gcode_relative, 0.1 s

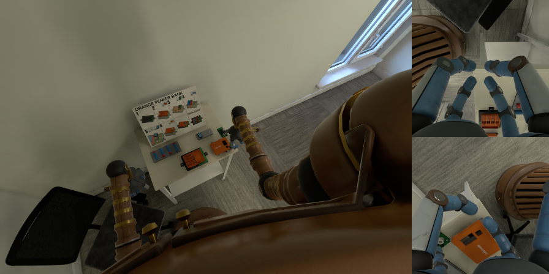R 488 -419 60, -23 -8 -97, -31 95 0, 21, tips 0 -20 163, 144 0 159, 0 20 163, -144 0 159. L 445 230 109, 0 0 -100, 64 77 0, 30, tips 0 25 178, 25 0 179, 0 -25 179, -24 0 179. Base. Camera 95 -25 1086, 45 -18 -87, -37 -93 0

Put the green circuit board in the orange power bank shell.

T1 G91 G1 X5.0 Y1.3 Z0.8 A0.3 B-0.7 C0.0 S21.4
T2 G91 G1 X0.0 Y0.0 Z0.0 A0.0 B0.0 C0.0 S30.0
